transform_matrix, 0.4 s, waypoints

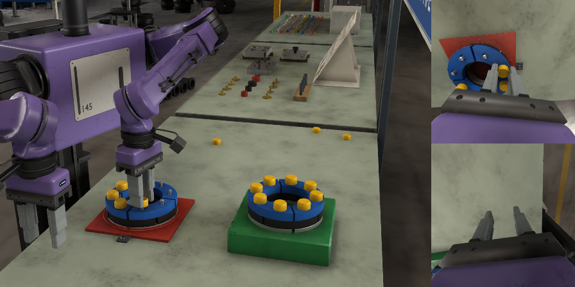R 393 -415 114, 0 0 -100, -96 -26 0, 44. L 388 -163 79, 0 0 -100, 6 -100 0, 25. Base. Camera 1086 -916 595, -52 77 -36, 83 56 0
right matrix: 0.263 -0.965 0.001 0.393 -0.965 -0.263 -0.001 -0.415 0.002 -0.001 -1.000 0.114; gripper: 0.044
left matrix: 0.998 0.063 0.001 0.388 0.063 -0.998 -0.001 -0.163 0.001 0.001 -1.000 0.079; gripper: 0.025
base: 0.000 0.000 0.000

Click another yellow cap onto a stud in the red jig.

right matrix: 0.263 -0.965 0.001 0.393 -0.965 -0.263 -0.002 -0.415 0.002 -0.001 -1.000 0.114
left matrix: 0.998 0.063 0.003 0.388 0.063 -0.998 -0.002 -0.163 0.003 0.002 -1.000 0.063; gripper: 0.000
